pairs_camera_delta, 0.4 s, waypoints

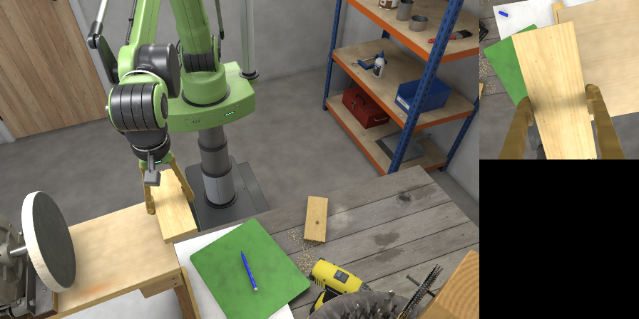R -150 89 771, 6 69 73, -93 30 -21, 68. Camera 1061, -6 -69 -72

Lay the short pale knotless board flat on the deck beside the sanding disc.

position x=-108 y=+54 z=-31 rotation rx=-0.3 ry=-0.2 rz=+0.3 grip=-9
